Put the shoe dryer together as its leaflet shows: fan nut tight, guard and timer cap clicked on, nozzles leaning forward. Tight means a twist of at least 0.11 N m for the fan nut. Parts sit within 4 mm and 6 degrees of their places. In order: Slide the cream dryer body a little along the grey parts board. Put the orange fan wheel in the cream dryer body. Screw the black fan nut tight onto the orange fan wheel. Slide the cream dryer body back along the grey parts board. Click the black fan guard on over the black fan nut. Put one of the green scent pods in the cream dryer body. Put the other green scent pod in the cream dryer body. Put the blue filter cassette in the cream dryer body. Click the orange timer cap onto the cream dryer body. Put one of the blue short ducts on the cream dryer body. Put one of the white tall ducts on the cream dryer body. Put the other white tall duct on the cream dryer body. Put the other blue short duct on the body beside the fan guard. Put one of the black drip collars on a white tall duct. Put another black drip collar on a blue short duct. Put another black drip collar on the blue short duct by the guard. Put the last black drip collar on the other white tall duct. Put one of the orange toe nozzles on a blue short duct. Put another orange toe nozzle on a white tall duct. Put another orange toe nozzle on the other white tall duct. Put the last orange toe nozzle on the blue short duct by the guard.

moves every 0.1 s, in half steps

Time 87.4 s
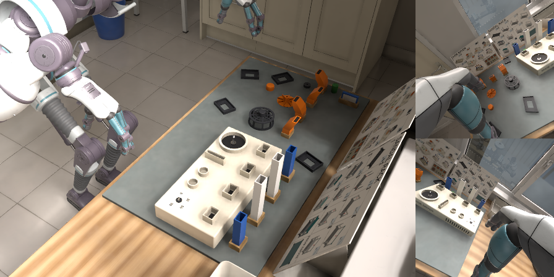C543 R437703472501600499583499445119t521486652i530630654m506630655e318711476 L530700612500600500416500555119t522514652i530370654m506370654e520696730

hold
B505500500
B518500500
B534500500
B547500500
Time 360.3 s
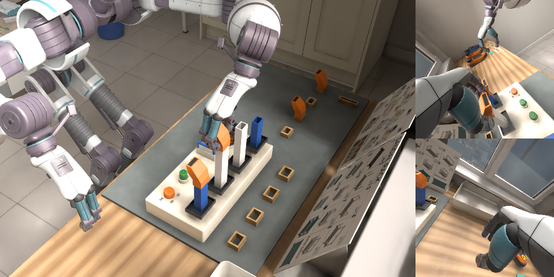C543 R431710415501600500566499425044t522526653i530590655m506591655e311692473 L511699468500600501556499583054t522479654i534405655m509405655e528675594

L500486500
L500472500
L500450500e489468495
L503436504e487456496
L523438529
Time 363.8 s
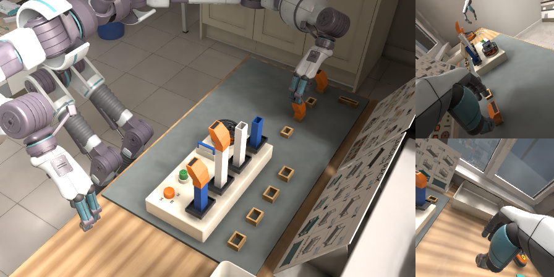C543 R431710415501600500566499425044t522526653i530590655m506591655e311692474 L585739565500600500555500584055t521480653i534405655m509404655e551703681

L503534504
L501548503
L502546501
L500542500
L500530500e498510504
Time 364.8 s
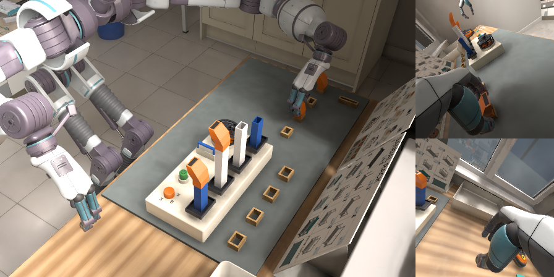C543 R431710415501600500566499425044t522526653i530590655m506591655e311692473 L585751565500600500555500584055t521480653i534405655m509404655e550709682

Lt500497500i500502500m500503500
Lt500494500i500506500m500506500
Lt500494500
Lt500495500i500506500m500506500
Lt500496500i500506500m500506500
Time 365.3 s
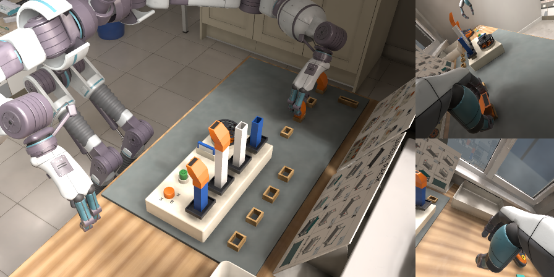C543 R431710415501600500566499425044t522526653i530590655m506591655e311692473 L585751565500600500555500584043t522474653i534411655m509410655e550709682

Lt500496500i500506500m500506500
Lt500501500i500501500m500501500
Lt500492499i500503499m500503499
Lt501484497i499507498m499507497
Lt502478495i499510497m499510496
L500498500
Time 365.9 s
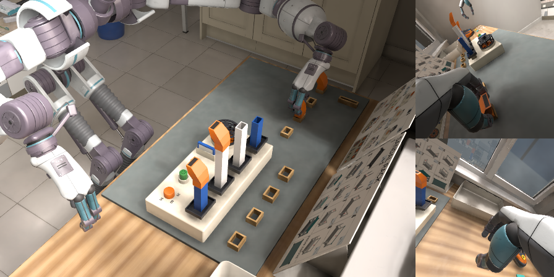C543 R431710415501600500567499425044t522526653i530590655m506591655e311692473 L585751565500600500555500584037t522472653i534414655m509414654e550709682

L500490500t502479495i499512498m500511497
L500478500
L498466499t501479495
L498454499
L497440496e504468497
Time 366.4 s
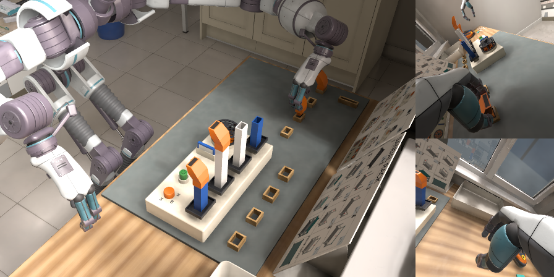C543 R431710415501600500566499425044t522526653i530590655m506591655e311692473 L585745565500600500555500584036t522471653i534415655m509414655e550706681

L494424490
L485412481
L475404470
L468408457e505460462
L461412449e504456460
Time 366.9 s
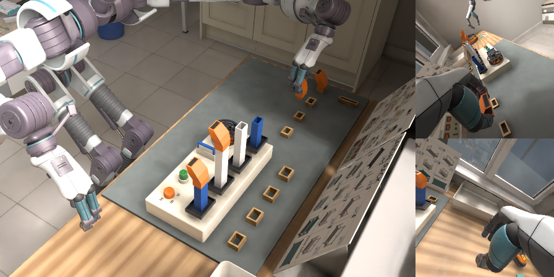C543 R431710415500600500566499425044t522526653i530590655m506591655e311692473 L580723559500600500555500584036t521471653i534415655m509414655e552697676

L455422442e504458453
L451428437e502462452
L447436431e500464446
L444442429
L441446426
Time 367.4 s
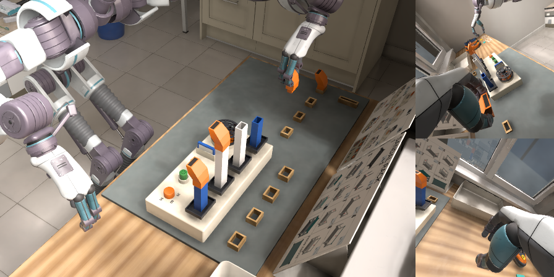C543 R431710415501600500566499425044t522526653i530590655m506591655e311692473 L567704543500600500555500584036t521471653i534415655m509414655e552687662

L440452423e495470435
L439460420e492470436
L437462420e489472432
L437468420e487474433
L436468419
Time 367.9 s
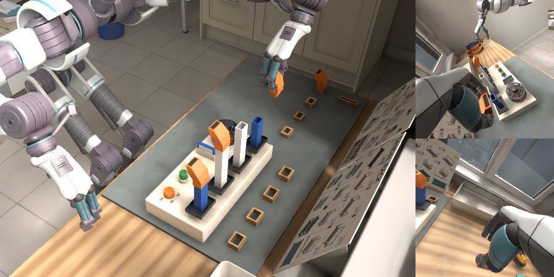C543 R431710415500600500566499425044t522526653i530590655m506591655e311692473 L551693522500600500555500584036t521471653i534415655m509414655e550679644

L436476419
L435478416e478480422
L435484416e476480428
L435488416e472480426
L440492423e472486430
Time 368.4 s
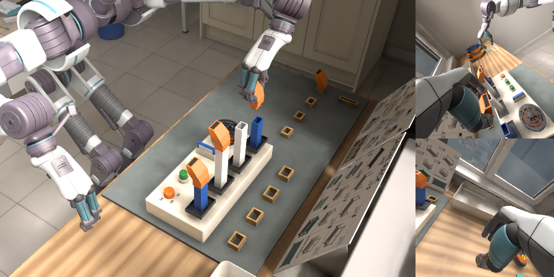C543 R431710415500600500566499425044t522526653i530590655m506591655e312692473 L534689500500600501555499584036t521471653i534415655m509414655e544674624

L446498433e475492443
Re500506500 L462518452t503479495i498511497e486504462
L478522469e492510480
L493514487e498508495
Le501508498
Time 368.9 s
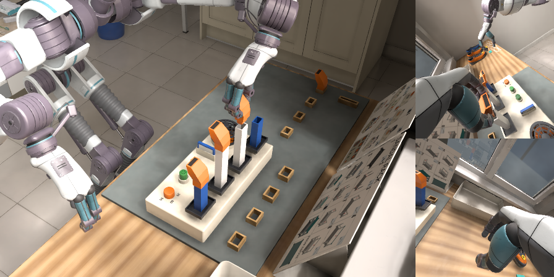C543 R431710415500600500567499425044t522526653i530590655m506591655e311692473 L525691489500600500555500584036t522471653i533415655m509415655e540673614

hold
hold
L499506497503502499500
L497510496505502498500
L497512496
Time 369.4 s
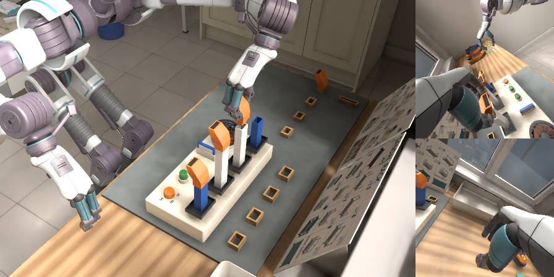C543 R431710415501600500566499425044t522526653i530590655m506591655e311692473 L525692488501600502556498583036t522471653i533415655m509415655e539674613

L501512498503500499500
L502512501
L500512500
L500516500
L500520500
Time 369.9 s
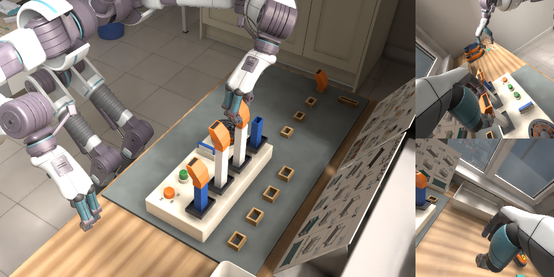C543 R431710415501600500567499425044t522526653i530590655m506591655e311692473 L525696488501600503556497583036t522471653i533415655m509415655e539675612

L500518500e503504504
L500514500
hold
hold
Lt500479495i499511497
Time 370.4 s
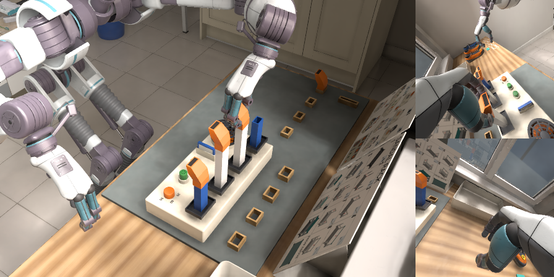C543 R431710415501600500566499425044t522526653i530590655m506591655e311691474 L525698488501600503556497583035t523471653i533415655m509415654e540676613

hold
L502502501
hold
hold
L500502500
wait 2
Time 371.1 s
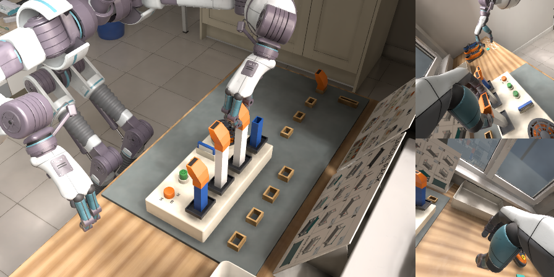C543 R431710415501600500566499425044t522526653i530590655m506591655e311692474 L525699488501600503556497583035t521471653i533416654m509415654e540676613

hold
hold
hold
hold
hold
hold
hold
hold
hold
hold
hold
hold
hold
hold
hold
hold
hold
hold
hold
hold
hold
hold
hold
hold
hold
hold
hold
hold
hold
Lt502478495i499510498
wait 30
L500500500t501488498i500506499m499505499
Lt500499500i500501500m500501500
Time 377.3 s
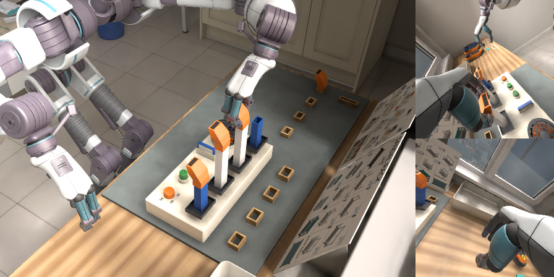C543 R431710415501600500566499425044t522526653i530590655m506591655e311692474 L525699488501600503556497583036t521472653i534415655m509415655e540676613

Lt500501500i500499500m500499500
L500500500
Lt500500499i500499500m500499500
Li500499500m500499500
Lt500504500i500495500m500495500
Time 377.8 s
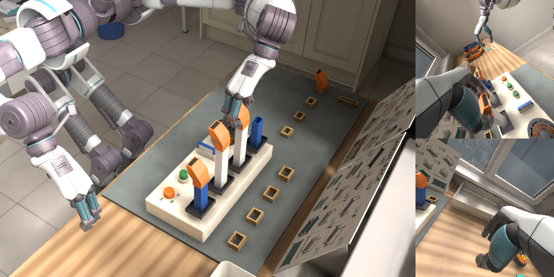C543 R431710415501600500566499425044t522526653i530590655m506591655e311692474 L525699488501600503556497583040t521474653i533413655m509413655e540676613

Lt500508500i500491499m500491499
Li500492500
L500498500t500503500
L501488498m500499500
L501472498
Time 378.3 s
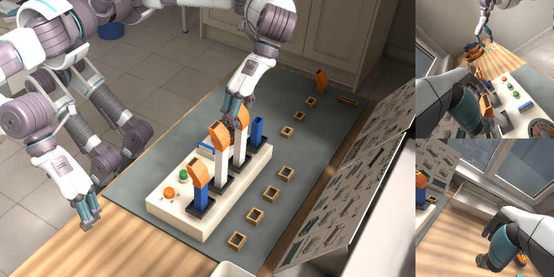C543 R431710415501600500566499425044t522526653i530590655m506591655e311692474 L525697488501600503556497583055t521480653i534405655m509404654e540676613

L499452497
L499440502500498500500e491464496
L508444515497490501500e503468521
L523456534494478504500e521482553
L543476562493470505500e537498588
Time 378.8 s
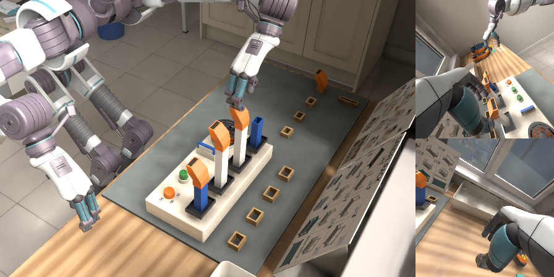C543 R431710415501600500566499425044t522526653i530590655m506591655e311692473 L527685491500600501549499587055t521480653i534405655m509405654e540669616

L556490581491466504500e543504615
L561500593491466504500e541510628
L560504595491466504500
L559506592492468503500
L560508590493470501500e519514619
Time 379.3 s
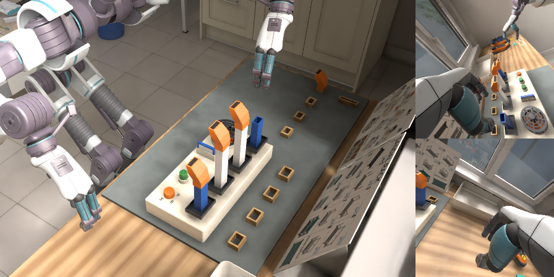C543 R431710415501600500567499425044t522526653i530590655m506591655e311692473 L542684513498600492521508598055t521480653i534405655m509405654e549672648

L560512590493470501500e512510615
L559512592493470501500e506512617
L559516592493470501500e502516613
Re501500498 L559518592493470501500e495520609
L560518590491472500500e489518606
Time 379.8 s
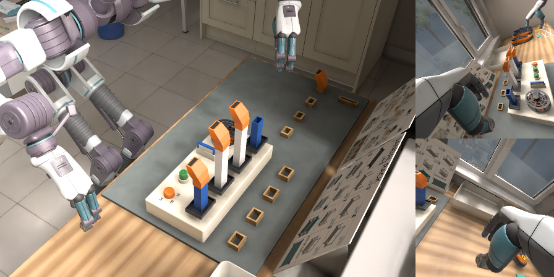C543 R431710415501600500567499425044t522526653i530590655m506591655e311692473 L559688539501599484491516598055t521480653i534405655m509405654e550676678

L560520590492472498500
L557522591494472499500
L556524589494472499500
L558526589493472496500e473520594
L558530589493472496500e469516589
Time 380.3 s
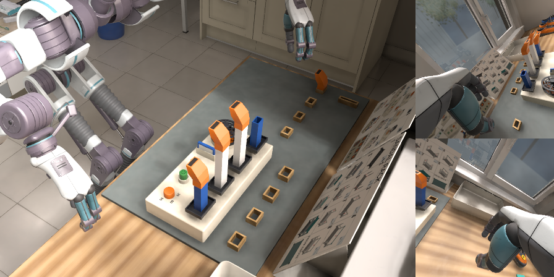C543 R431710415501600500567499425044t522526653i530590655m506591655e311692473 L575695563508597478467523591055t521480653i534405655m509405654e545682703

L556530589493472496500e467514584
L556532586493472496500
L555544588495472497500
L555540583496472496500
L555546583496470496500
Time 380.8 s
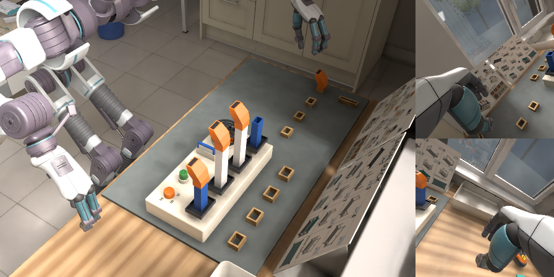C543 R431710415501600500567499425044t522526653i530590655m506591655e311692474 L588703583515596475448529580055t521480653i534405655m509405654e536687724

L552550580494472495500
L550554579494472495500e461518561
L547562575496472494500e462512553
L542572568496472494500
L538576559496474494500
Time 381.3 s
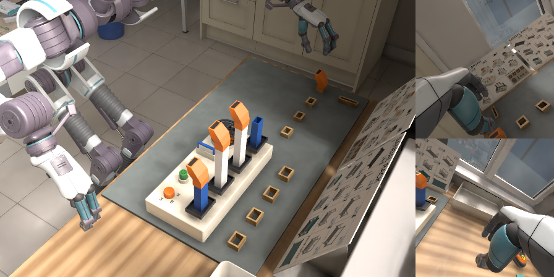C543 R431710415501600500567499425044t522526653i530590655m506591655e311692474 L601718603526593476431536563055t521480653i534405655m509405654e526692739

L529584546496478496500
L522578531498482495500
L512568517499486497500
L504552509499490497500
L501528503
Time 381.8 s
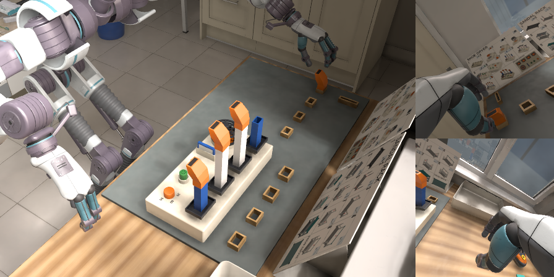C543 R431710415501600500566499425044t522526653i530590655m506591655e311692474 L607737611533592478423540550055t521480653i534405655m509405654e523697742

L500510500
hold
hold
L506520496t500496500i500504499m500503500
L513540491t500495500i500506499m500504500
L518558487t500495500i500505500m500504500e513512482
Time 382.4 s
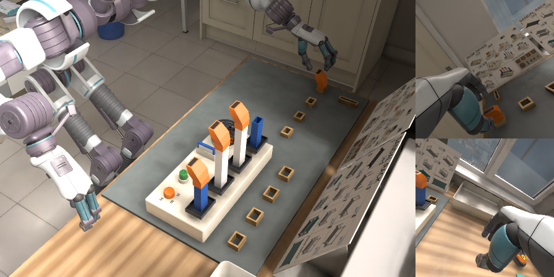C543 R431710415501600500566499425044t522526653i530590655m506591655e311692474 L608741610533592478423540550049t521477653i533408654m509407654e524698741

L521560484t500496500i500504500m500504500e517508479
L518552487t500496500i500503500m500504500e513512482
L513538491i500503500m500504500e509516487
L507518495t500499500i500500501m499500500e505504494
Lt500493499i500503500m500503500e504498497
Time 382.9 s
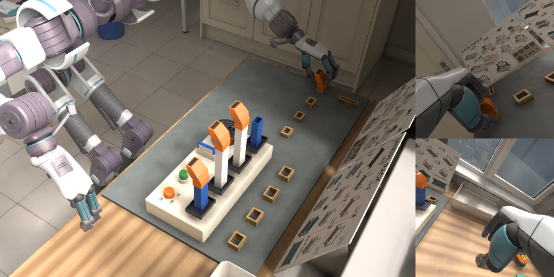C543 R431710415501600500566499425044t522526653i530590655m506591655e311692474 L612753607533592478423539550039t521472653i533412655m509412654e527701737

Lt500498500i500501500m500501500
Lt500494499i500504499m500503499
L499500502t500501500i500501500m500500501
L499498502t500498500i500504500m500504500
Lt500498501m500503501
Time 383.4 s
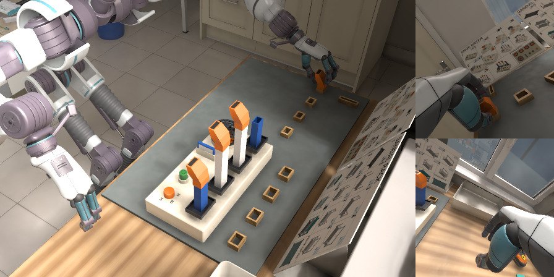C543 R431710415501600500566499425044t522526653i530590655m506591655e311692473 L612753607533592478423540550033t522468653i533416654m509414654e527701737

Li500504500m500505500
Lt500497500i500504500m500504500
Lt500496500i500504500m500505500
Lt500496500i500504500m500505500
Lt500496500i500505500m500505500
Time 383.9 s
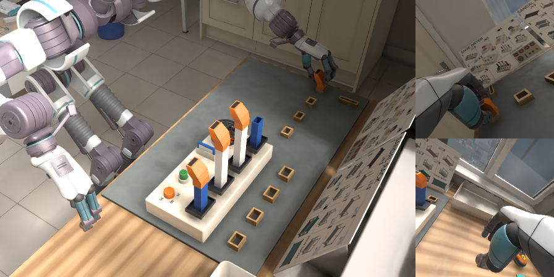C543 R431710415501600500566499425044t522526653i530590655m506591655e311692473 L612753607533592478423540550022t522464653i534421655m509421655e527700737

Lt500497499i500502499m500502499
L500500500t501489496i499505498m500504497
Lt501481494i499508497m499508496
Lt501480494
L500498500i499510497m499509496
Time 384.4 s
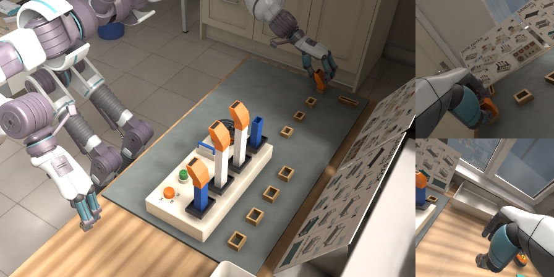C543 R431710415501600500566499425044t522526653i530590655m506591655e311692473 L612753607533592478423540550019t522462652i534422654m509422654e527700737

L500488500
L500476500
L500464500m500509497
L498454499
L493440492
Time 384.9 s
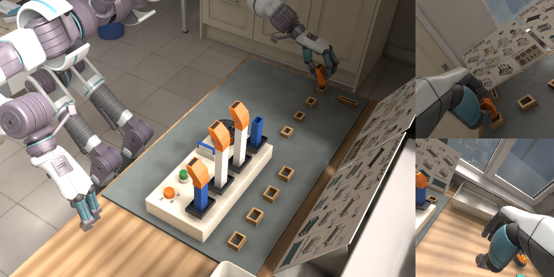C543 R431710415501600500566499425044t522526653i530590655m506591655e311692473 L612747607533592478423540550019t522462653i534423654m509422654e527699738

L485426481
L473416464
L462418450
L453424437e528480462
L447434427e534478450
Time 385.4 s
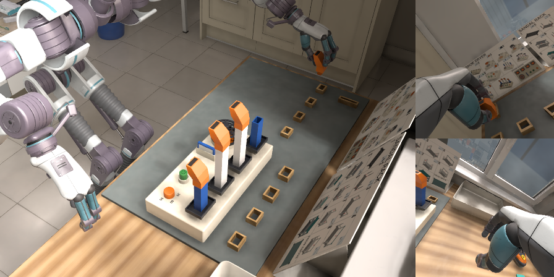C543 R431710415501600500566499425044t522526653i530590655m506591655e311692473 L605728599533592478423540550019t522462653i534423654m509422654e531695733

L444442423
L441450421
L440456419
L437460415e538484428
L437466415e537480422
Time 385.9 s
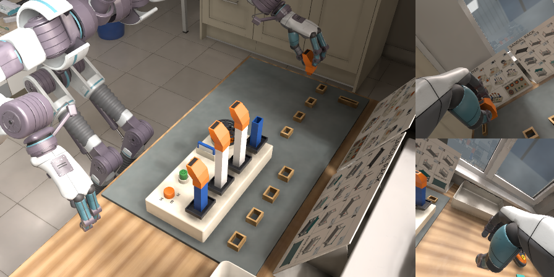C543 R431710415500600500566499425044t522526653i530590655m506591655e311692473 L590714578533592478423540550019t522462653i534423654m509422654e541692716

L437468415e535478417
L436472414t503481494e533482411
L434476413e530482408
L434478413e527484402
L435480411e523482400
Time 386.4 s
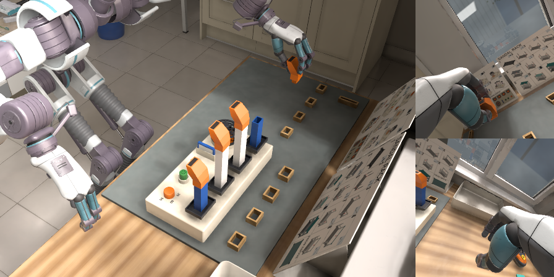C543 R431710415500600500566499425044t522526653i530590655m506591655e311692473 L572706554533592478423540550019t522462652i534422654m509422654e549687693

L435482411e519482395
L434484413e514484395
L434488413e509486393
L435488411e504484393
L435492411e498480392
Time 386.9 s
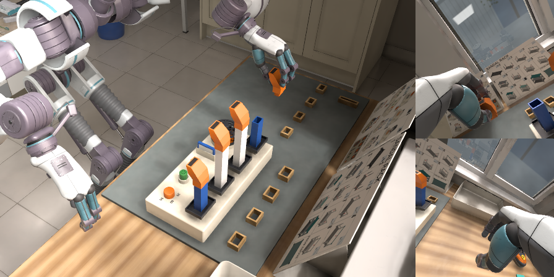C543 R431710415500600500566499425044t522526653i530590655m506591655e311692473 L555702531533592478423539550019t522462652i534422654m509422654e552682665

L434498413e495488394
L438500418e491492402
L446508428e489498414
L462514450e490502439
L475522470e494506463
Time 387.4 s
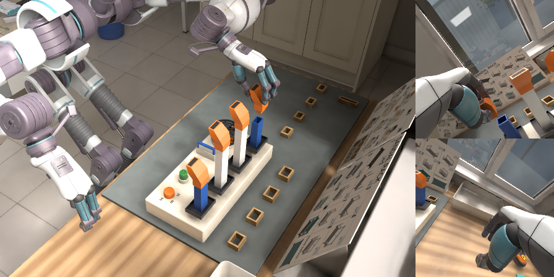C543 R431710415500600500566499425044t522526653i530590655m506591655e311692473 L540703511533592478423539550019t522462652i534422654m509422654e550680642

L488518487
L497506496
hold
L500500500500502500500
L500500500
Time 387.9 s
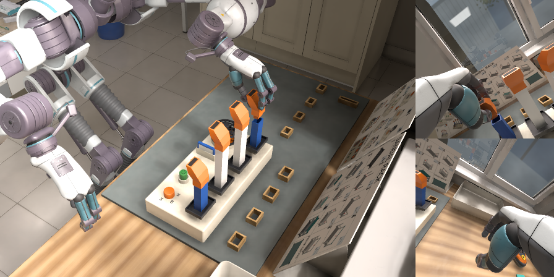C543 R431710415501600500567499425044t522526653i530590655m506591655e311692473 L539705510533592478423540551019t522462652i534422654m509422654e549681640

hold
L502500501
L503506499501496503500
L504512497503494504500
L502514496503496504500
L501512498
